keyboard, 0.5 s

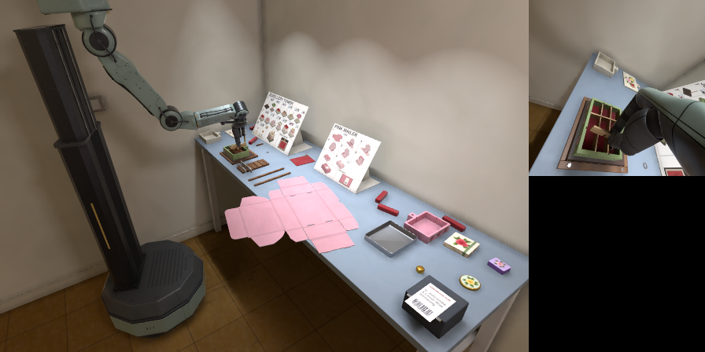R -183 728 1633, 3 100 -2, -20 2 98, 0, tips 19 44 149, 22 61 150, 8 53 78, -13 50 69. Base. Camera 824, -2 50 86, 100 5 0

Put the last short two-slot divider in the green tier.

> a9 f13 w9 q7
